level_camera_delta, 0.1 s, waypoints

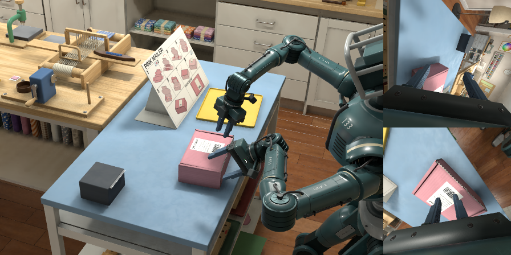R 138 1054 1558, -21 98 6, 64 18 -74, 29. L 116 1042 1335, -78 58 23, -56 -81 15, 80. Base. Camera 1199, 1 56 83, 100 -3 0

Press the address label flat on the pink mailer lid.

R510489518499505499514 L501500501500500500501 B499501500
